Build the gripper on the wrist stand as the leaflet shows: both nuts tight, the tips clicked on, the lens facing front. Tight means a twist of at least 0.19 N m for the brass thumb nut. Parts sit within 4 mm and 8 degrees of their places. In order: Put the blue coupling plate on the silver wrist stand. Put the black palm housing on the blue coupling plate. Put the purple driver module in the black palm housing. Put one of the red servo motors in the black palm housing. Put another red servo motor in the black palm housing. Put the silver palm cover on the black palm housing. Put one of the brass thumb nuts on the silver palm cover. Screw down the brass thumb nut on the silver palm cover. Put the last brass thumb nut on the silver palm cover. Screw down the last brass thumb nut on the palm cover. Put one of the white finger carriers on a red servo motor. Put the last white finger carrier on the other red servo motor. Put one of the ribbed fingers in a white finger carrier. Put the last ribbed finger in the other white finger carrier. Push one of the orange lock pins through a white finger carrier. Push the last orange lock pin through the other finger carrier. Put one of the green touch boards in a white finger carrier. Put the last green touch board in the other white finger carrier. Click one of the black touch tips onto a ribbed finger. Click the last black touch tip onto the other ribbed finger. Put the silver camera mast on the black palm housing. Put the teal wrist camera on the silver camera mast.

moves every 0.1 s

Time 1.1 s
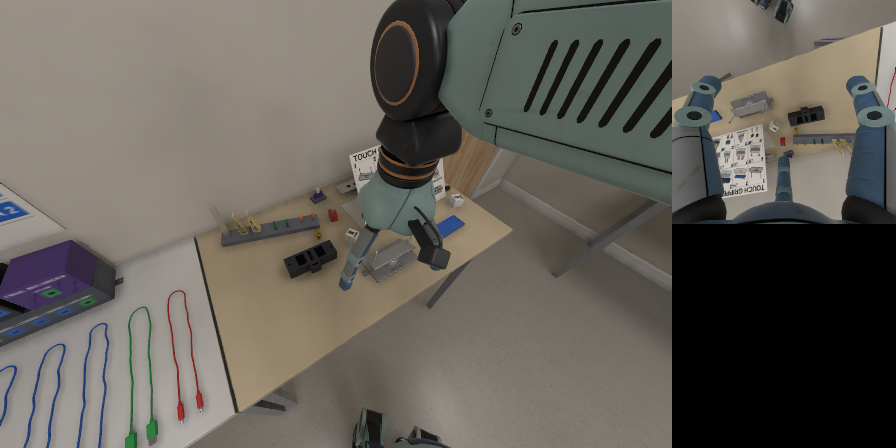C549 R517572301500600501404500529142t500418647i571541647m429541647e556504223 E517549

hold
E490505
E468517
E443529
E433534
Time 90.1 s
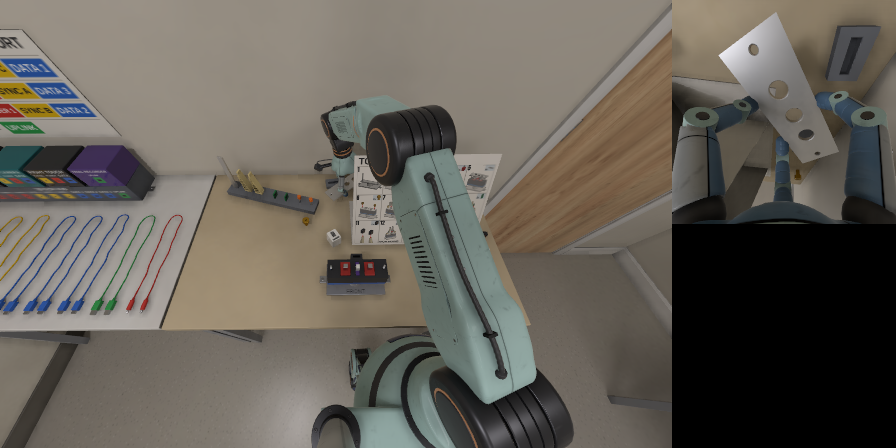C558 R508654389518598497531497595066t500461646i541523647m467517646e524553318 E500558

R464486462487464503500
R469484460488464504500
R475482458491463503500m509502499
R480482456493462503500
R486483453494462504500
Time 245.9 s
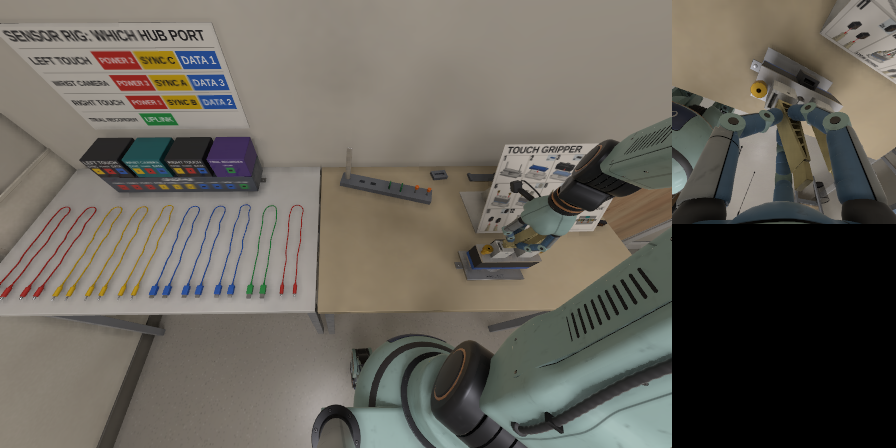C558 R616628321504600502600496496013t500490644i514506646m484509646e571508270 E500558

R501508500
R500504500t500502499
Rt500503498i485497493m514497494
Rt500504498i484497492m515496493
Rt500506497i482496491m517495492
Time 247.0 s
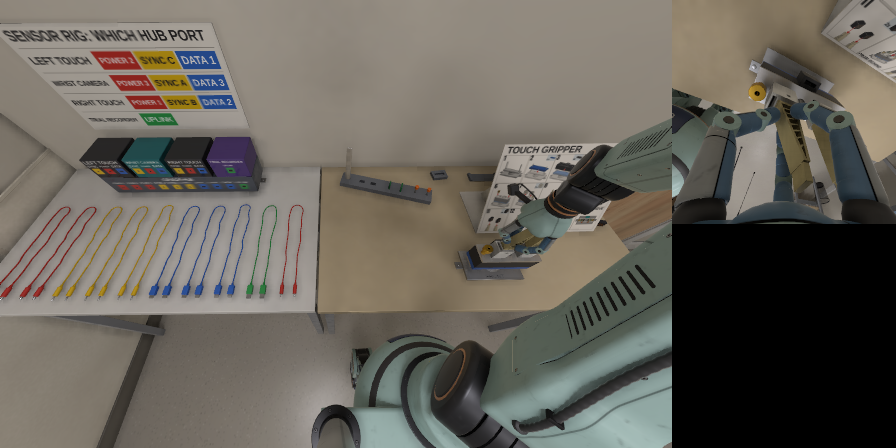C558 R616630321504600502600496496021t500485644i517508646m480511646e572509271 E500558

Rt500490502i506505501
Rt500492502m499501501
Ri501502500
hold
Rt500499500
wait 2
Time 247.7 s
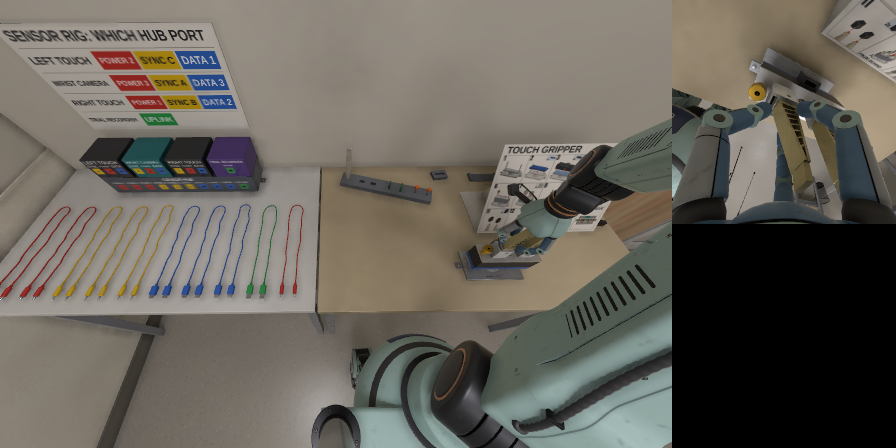C558 R616630321504600502600496496034t500475646i522513647m478512647e572509271 E500558

R500487500
R500473500
R500464500
R497463499500499500500
R486472498499494500500
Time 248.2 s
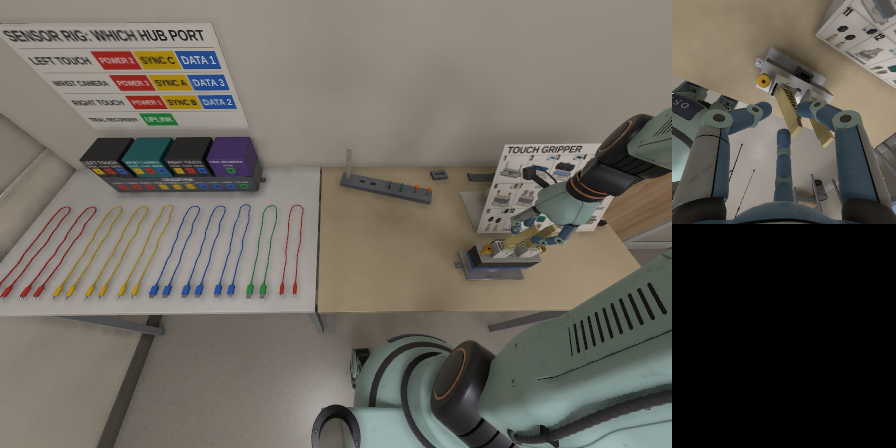C558 R615614321504600503600496497034t500475646i522513647m478512647e566505264 E500558

R471483498499489500500
R456496497499483500500
R445506494499479501500i499499499m502499499
R440511493499477501500i500499500m501500500
R440513495499476501500
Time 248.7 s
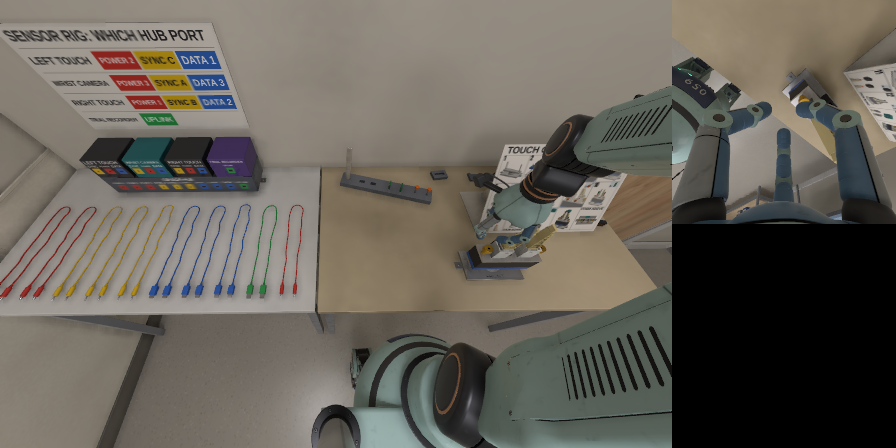C558 R588615318504600502594496533033t500475646i521512646m479512646e556502254 E500558

R440515500499473501500
R444518508498471501500i499500500m501500500
R457522525498469502500t500503499i495498498m505497498
R474525542499468502500t500499500i499500500m501500500
R491526552499471502500t500500501m499500500
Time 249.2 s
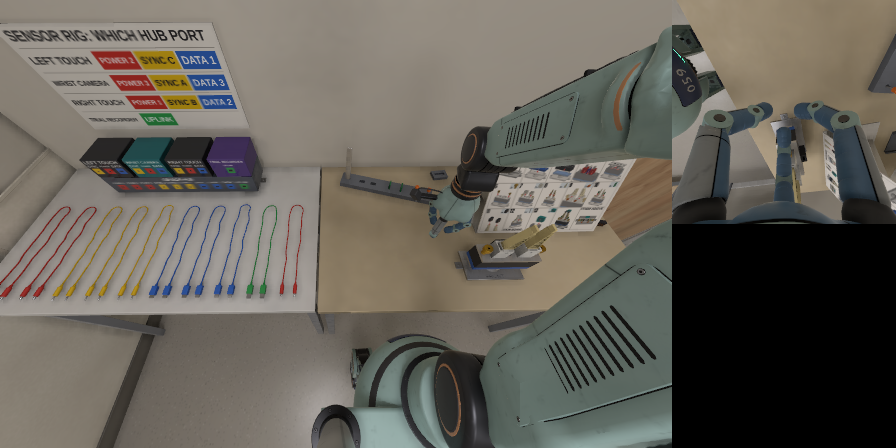C558 R566626330503600500562498578029t500476646i519511646m481511646e554504263 E500558

R502525558500474502500t500499501i501501501m499500501
R509525559500476502500t500503499i496498499m504497499
R511525559501476501500t500501500i501500500m499500500
R511524558501476501500i501500500m499501500
R510524558501476501500
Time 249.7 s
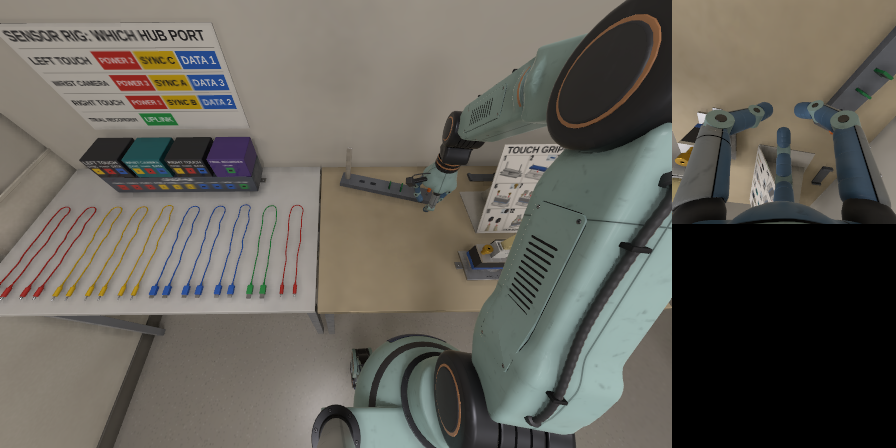C558 R570638361501600499522500598030t500477647i520511646m480511646e559518293 E500558

R511525560501476500500
R511524559501476500500
R510523554501478501500
R509520548501480501500
R507516538501484500500
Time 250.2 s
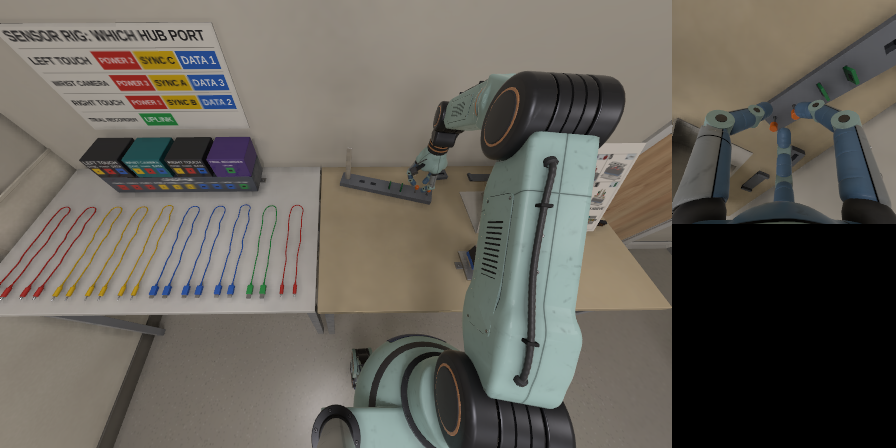C558 R574650390500600499481501598031t500476647i520511646m480512646e562540315 E500558

R506513528501489500500
R503507515501494500500
hold
hold
hold
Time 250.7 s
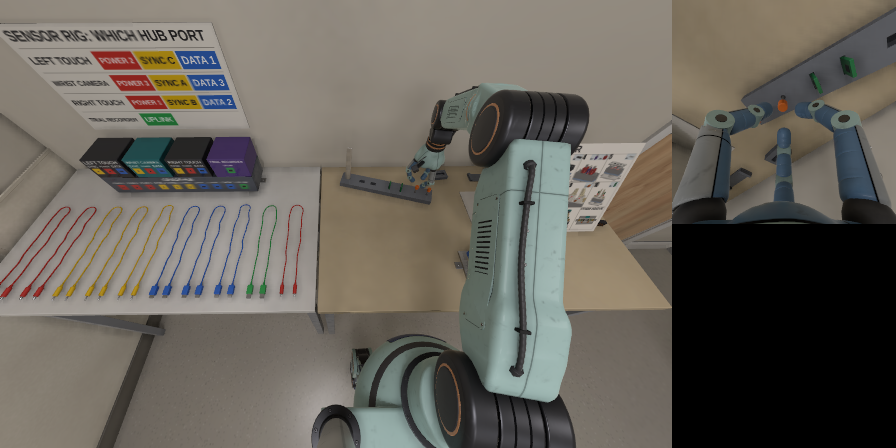C558 R575652395500600500474500597031t500476647i520511646m480512646e563548320 E500558

R501508500
R501516499
R501518498
R500515499
R500509500
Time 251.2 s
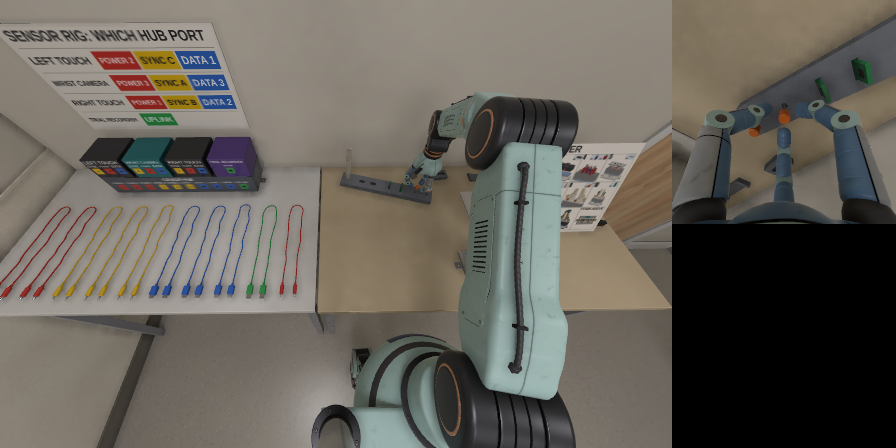C558 R576659394500600499474500597031t500476647i520511646m480512646e564551321 E500558

hold
hold
Rt500505500i496498500m504498500
hold
Rt500505500i496498500m504498500
Rt500505500i496498500m504498500
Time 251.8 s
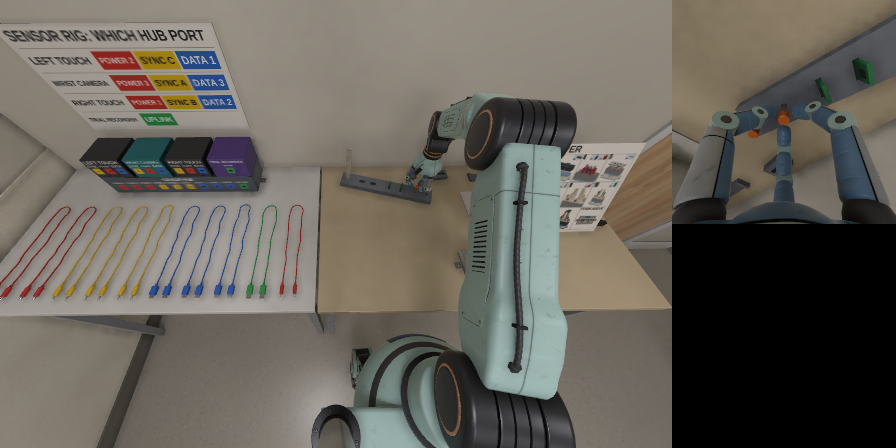C558 R576660395500600500474500597022t500481647i517510646m483510646e564551321 E500558

Rt500505500i496498500m504498500
Rt500505500i496498500m504498500
Rt500505500i496498500m504497500
Rt500505500i496498500m504497500
Rt500502500i499500500m500499500
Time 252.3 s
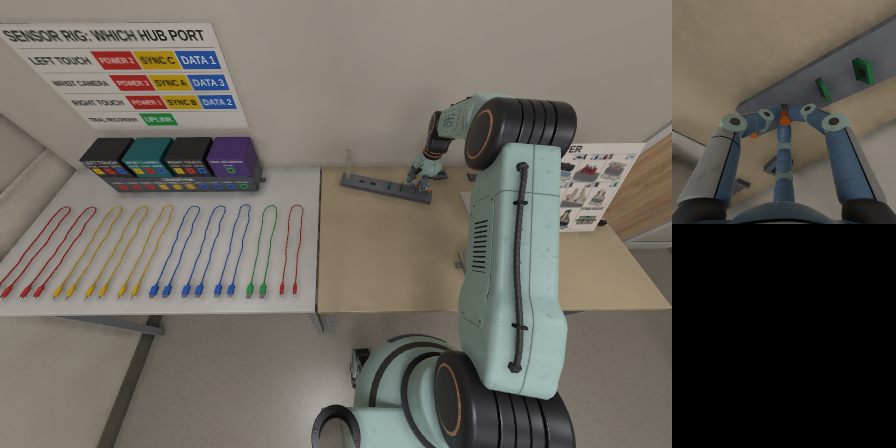C558 R576659395500600500474500597011t500488647i512507647m488507647e564551321 E500558

Rt500504498i495497497m505497497
Rt500507495i490494494m510494494
Rt500510494i488492492m513493492
Rt500509495
Ri489493494
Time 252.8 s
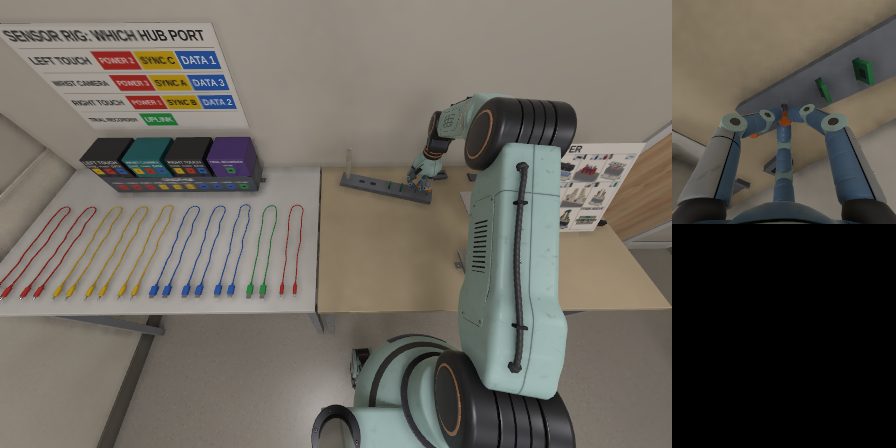C558 R576660395500600500474500597009t500489646i511506646m489507646e564551321 E500558

R500498500i489494494m511494494
R500495500
R500492500
R500489500
R500486500
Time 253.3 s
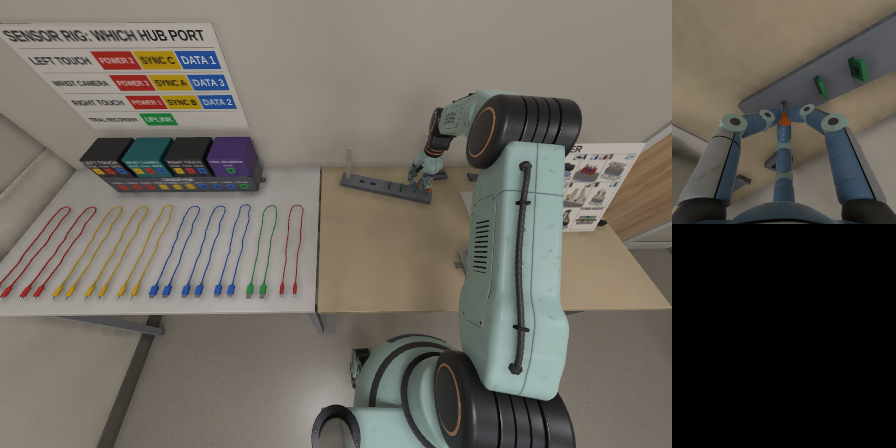C558 R576656395500600500474500597009t500489646i511507646m489507646e564550321 E500558

R500485499
R500490500
hold
hold
hold
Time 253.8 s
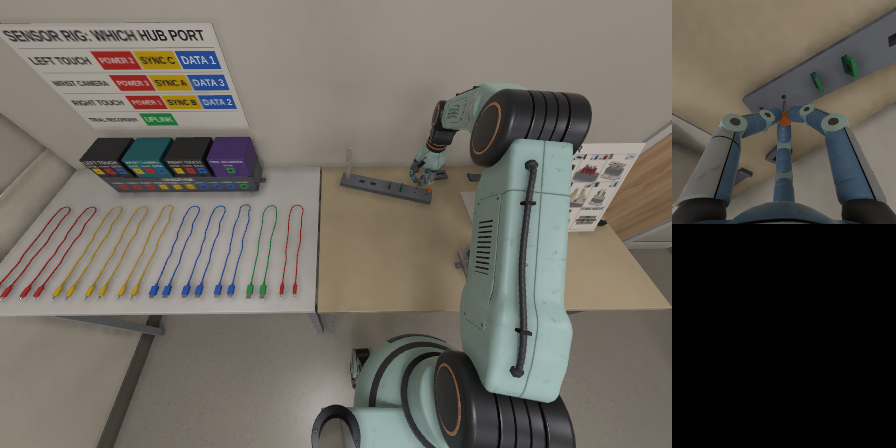C558 R576652395500600500474500597009t500489646i511507646m489507646e563548319 E500558

R502495487498502503500
R504489473496505507500
R507484460494507511500
R509481451493508513500
R510478446493509513500
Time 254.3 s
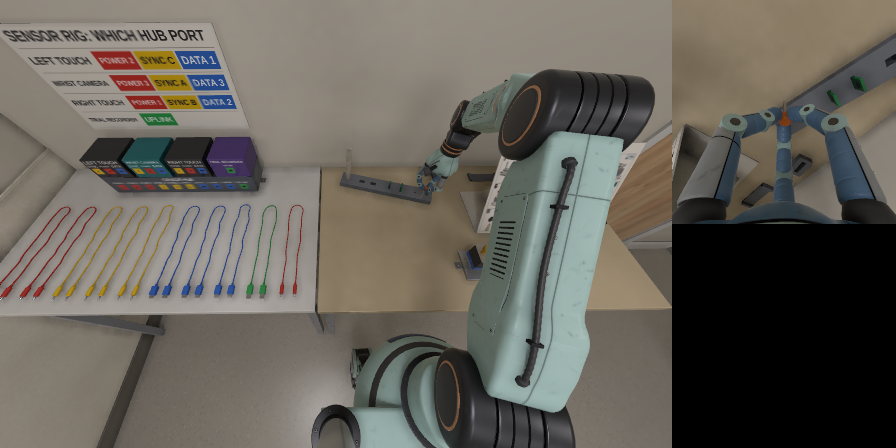C558 R578646379486599493483505598009t500489646i511507646m489507646e568538312 E500558

R510477443494510513500
R510478441495510513500
R510478440496510513500
R509479440497511512500
R507480439498512512500
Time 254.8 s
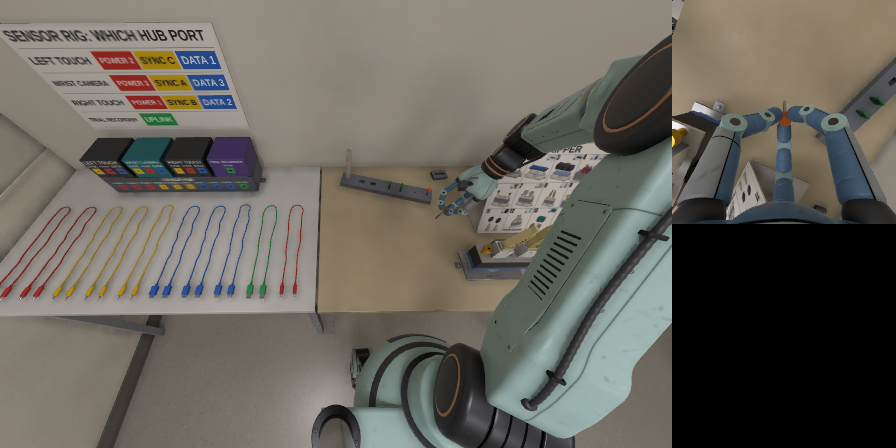C558 R583634347462592492500509600009t500489646i511506646m489507646e575521293 E500558

R506482439498514513500
R508483440498517515500
R511485443499521519500
R515487449501525523500
R518492462503527525500
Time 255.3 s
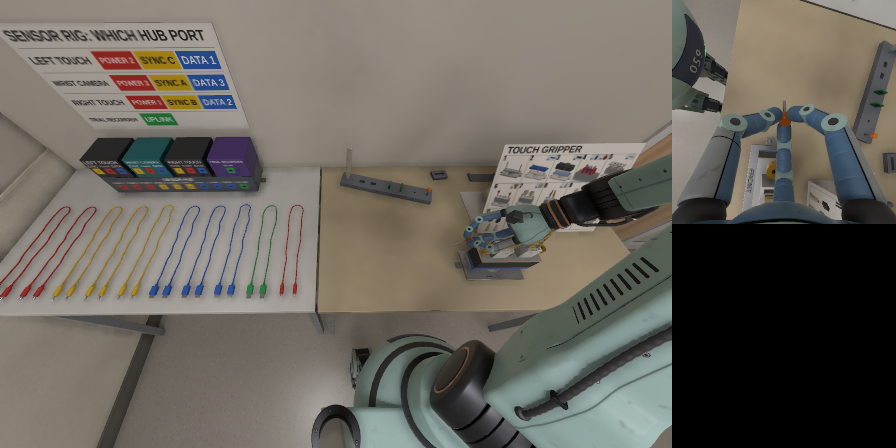C558 R587625317435576510532515594009t500489646i511506646m489507646e583513274 E500558

R520498474505528526500
R520503483507528525500
R519507487509529523500
R521510487511531521500m512495494
R525511485511532519500
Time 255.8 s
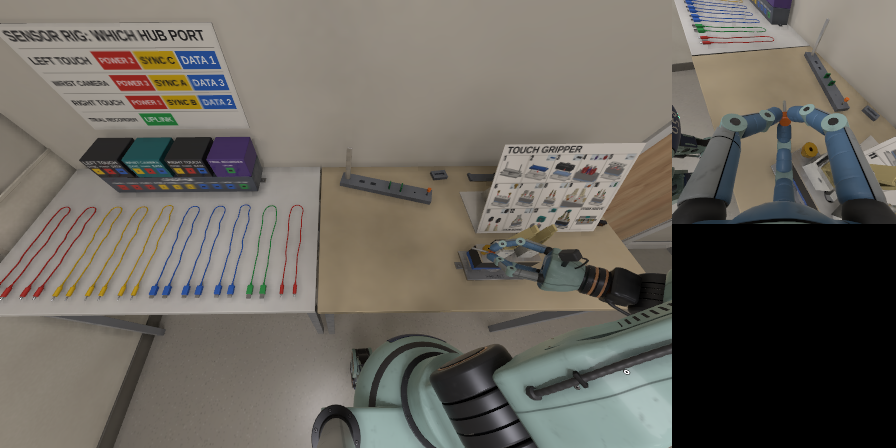C558 R598626308428537558568525568009t500489646i511506646m489507646e607523264 E500558

R531513482511533518500
R536515480511533517500
R543519480510534516500
R546522484508534513500
R544524491506531511500
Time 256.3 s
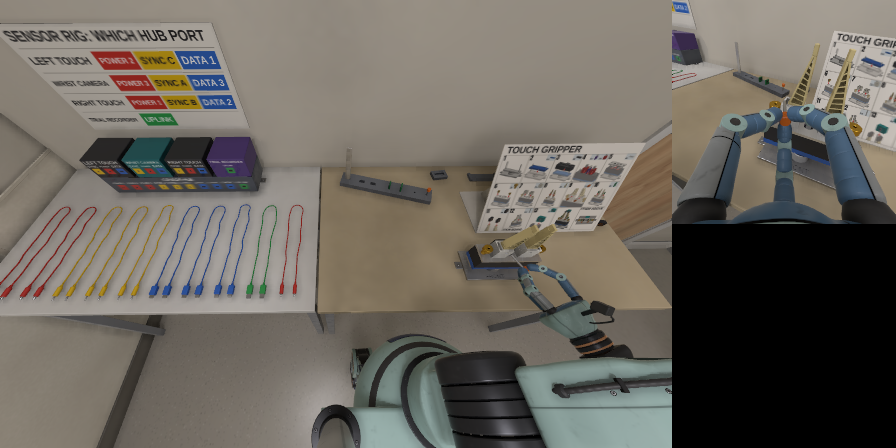C558 R620634299472505596588541524009t500489646i511506646m489507646e631544246 E500558

R538523498503525509500
R527517507501517506500
R514509513501510503500
R505504511t500508496i488495493m512493493
R501501505
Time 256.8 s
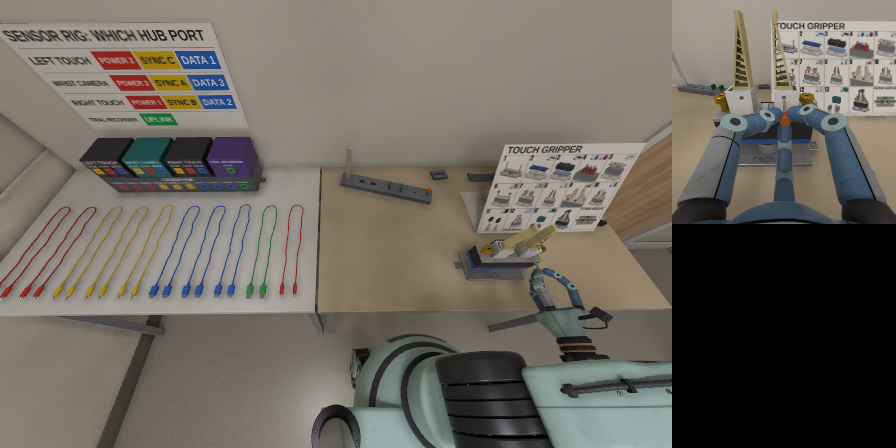C558 R633641302499500600587550501009t500489646i511506646m489507646e637555246 E500558

hold
hold
R499499502
R499498503500499500500
R499498503
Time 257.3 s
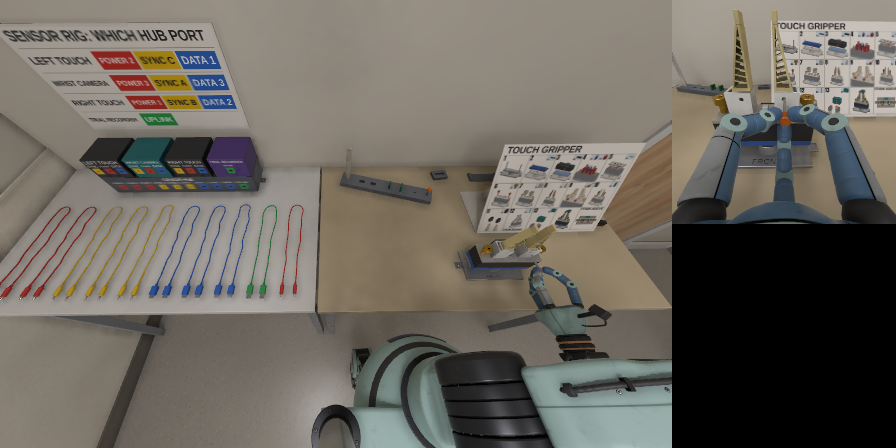C558 R633641303499500600587550501009t500489646i511506646m489507646e636554247 E500558

R500499503
R500500503
R500500503
R499500503
R500500504
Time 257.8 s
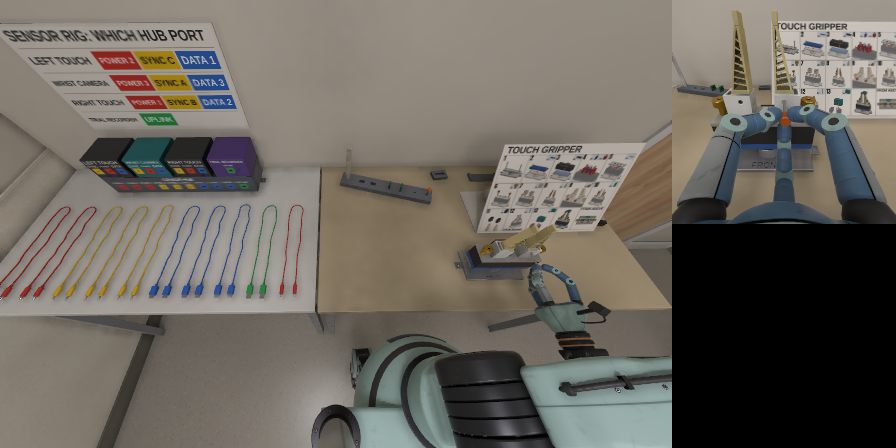C558 R633641304498500600587550501009t500489646i511506646m489507646e636554248 E500558

R500500504
R500500504
R500500503
hold
hold
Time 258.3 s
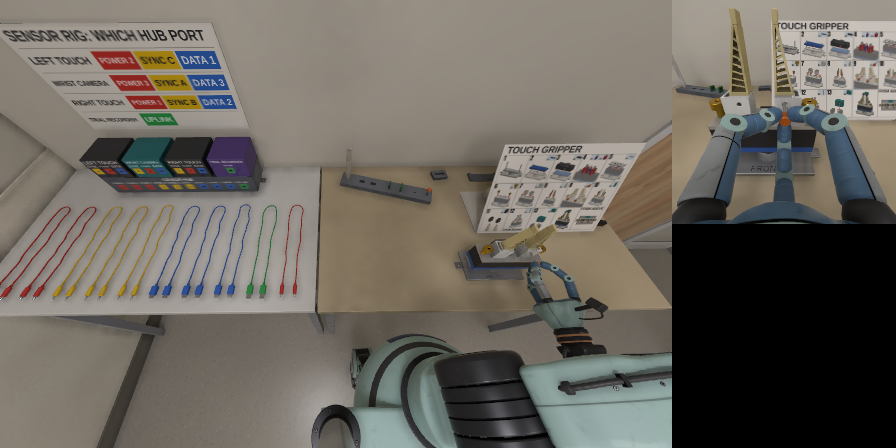C558 R633641306498500600587550501009t500489646i511506646m489507646e636554250 E500558

hold
R500500509
R500500517
R499500516
R499500511i488496494
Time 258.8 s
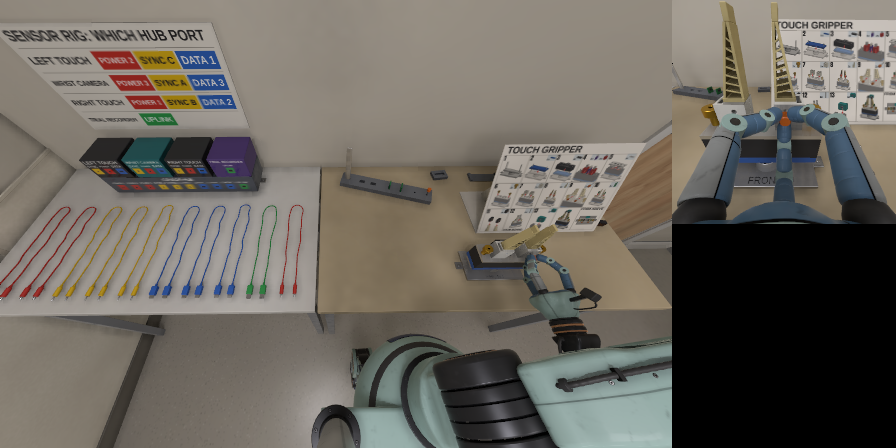C558 R633641311498500600587550502009t500489646i511506646m489507646e635554255 E500558

R500500508
R500500506
R500500504
hold
R500500501
hold
Rt500506497i491496496m509496495
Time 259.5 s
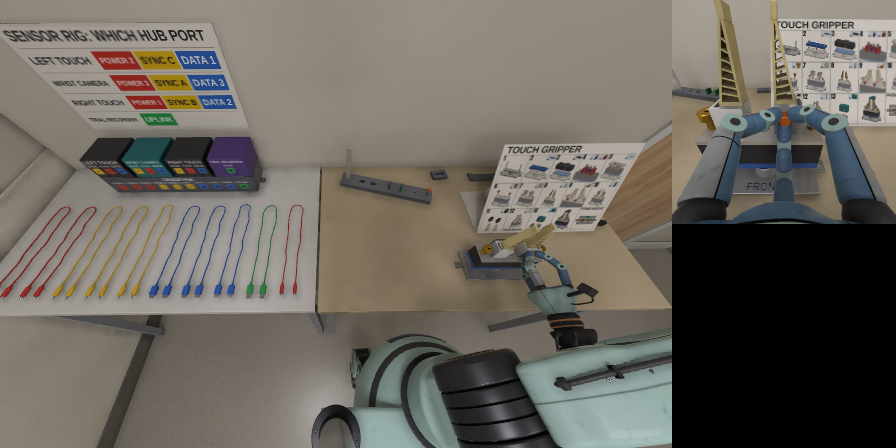C558 R633641314498500600587550501009t500489646i511507646m489507646e635554258 E500558

Rt500502499i497499499m503498499
Rt500499500i501501500m499500500
Rt500497500i503502500m497502500
Rt500495500i504503500m495503500
Rt500492500i505503500m494503500
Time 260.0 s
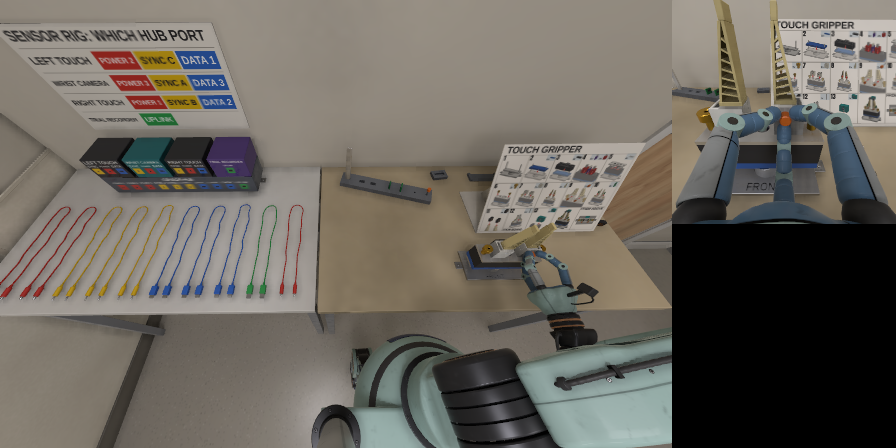C558 R633641314498500600587550501014t500487646i514508646m487508645e635554258 E500558

Rt500491500i506503500m493504501
Rt500495501i503501501m496502502
R500500500t500499501i500500501
R500500494t500501500
R501500488m500500501
